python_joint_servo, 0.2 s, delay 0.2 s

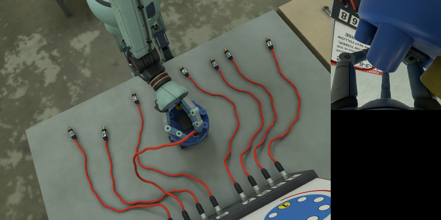R joints 11 41 119 -22 -65 -81, 625 -44 163, 96 15 -24, -14 99 5, 29, tips 0 -36 146, 16 7 147, -13 7 147. Torso joints 287. Base. Camera 762 -129 784, -34 5 -94, 44 89 -11
arm.servo_j([0.195, 0.724, 2.084, -0.382, -1.137, -1.420])
arm.gripper.move(0.029)
arm.move_thumb(0.000, -0.036, 0.146)
arm.move_index(0.016, 0.007, 0.147)
arm.move_middle(-0.013, 0.007, 0.147)
torso.move(0.287)
base.move(0.000, 0.000, 0.000)

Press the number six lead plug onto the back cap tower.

arm.servo_j([0.196, 0.729, 2.081, -0.380, -1.143, -1.426])
arm.gripper.move(0.027)
arm.move_thumb(0.000, -0.035, 0.146)
arm.move_index(0.011, 0.008, 0.146)
arm.move_middle(-0.012, 0.010, 0.146)
